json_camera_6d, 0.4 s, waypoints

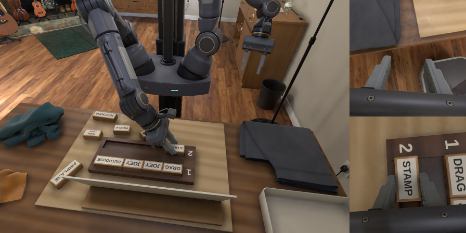R -5 109 718, 52 67 53, -12 68 -73, 35. L 305 -188 799, -20 95 23, -93 -26 26, 50. Base. Camera 629, 2 -73 -68
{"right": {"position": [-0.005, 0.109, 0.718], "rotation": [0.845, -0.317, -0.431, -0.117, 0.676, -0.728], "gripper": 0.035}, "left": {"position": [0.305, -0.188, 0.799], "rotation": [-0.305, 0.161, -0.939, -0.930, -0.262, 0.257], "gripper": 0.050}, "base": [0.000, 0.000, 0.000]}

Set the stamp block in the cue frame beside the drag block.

{"right": {"position": [-0.003, 0.116, 0.725], "rotation": [0.844, -0.309, -0.439, -0.132, 0.673, -0.728], "gripper": 0.050}, "left": {"position": [0.305, -0.188, 0.799], "rotation": [-0.303, 0.162, -0.939, -0.931, -0.260, 0.256], "gripper": 0.050}, "base": [0.000, 0.000, 0.001]}
